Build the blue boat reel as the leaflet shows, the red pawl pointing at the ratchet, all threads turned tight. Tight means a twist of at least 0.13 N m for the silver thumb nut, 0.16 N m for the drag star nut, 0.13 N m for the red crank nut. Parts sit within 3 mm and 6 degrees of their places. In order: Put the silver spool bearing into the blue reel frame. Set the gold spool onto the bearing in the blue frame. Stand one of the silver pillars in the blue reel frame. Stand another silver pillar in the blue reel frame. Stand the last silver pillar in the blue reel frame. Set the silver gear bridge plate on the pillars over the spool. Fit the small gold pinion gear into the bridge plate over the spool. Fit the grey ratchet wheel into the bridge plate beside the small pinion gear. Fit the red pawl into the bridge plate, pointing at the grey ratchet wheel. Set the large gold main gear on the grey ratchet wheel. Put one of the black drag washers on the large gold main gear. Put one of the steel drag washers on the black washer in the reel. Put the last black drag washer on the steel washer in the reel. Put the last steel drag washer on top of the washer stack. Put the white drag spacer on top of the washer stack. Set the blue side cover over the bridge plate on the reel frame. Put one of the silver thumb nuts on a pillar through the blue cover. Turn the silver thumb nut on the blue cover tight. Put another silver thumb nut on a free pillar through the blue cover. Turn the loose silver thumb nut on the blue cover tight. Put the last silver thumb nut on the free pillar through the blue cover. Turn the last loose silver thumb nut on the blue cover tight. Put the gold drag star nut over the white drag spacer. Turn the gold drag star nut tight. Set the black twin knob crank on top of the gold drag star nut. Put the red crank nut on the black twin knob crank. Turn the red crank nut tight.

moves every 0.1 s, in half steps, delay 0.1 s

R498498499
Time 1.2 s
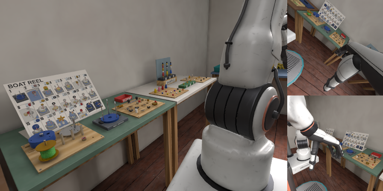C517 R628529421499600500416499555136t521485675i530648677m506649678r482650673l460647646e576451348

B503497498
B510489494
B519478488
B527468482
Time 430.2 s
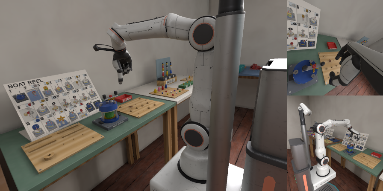C517 R470547482499600502490498599037t521527665i522607667m509561605r486557594l470556584e557495382

R598506535t501499500
R591512533499500498500
R570518525
R544518516499502498500
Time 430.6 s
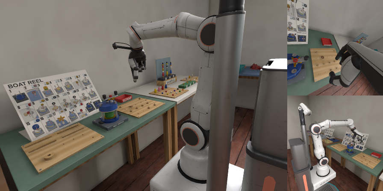C517 R488549489499600500489500599037t521526665i522607667m509561605r486557594l470556584e560496375

R521514508
hold
hold
hold
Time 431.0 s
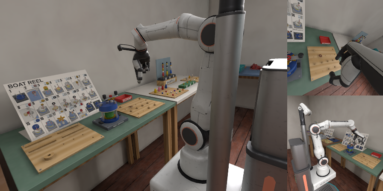C517 R491551490499600500490500600037t521526665i522607667m509561605r486557594l470556584e560496374

hold
hold
hold
hold
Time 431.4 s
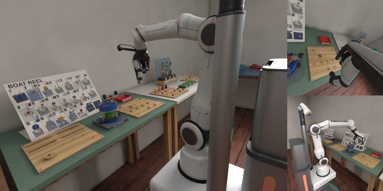C517 R491551490500600500490500600037t521526665i522607667m509561605r486557594l470556584e560496374

hold
hold
hold
hold
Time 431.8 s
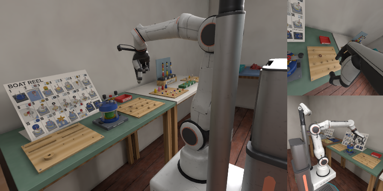C517 R491551490500600500490500600037t521526665i522607667m509561605r486557594l470556584e560496374

done
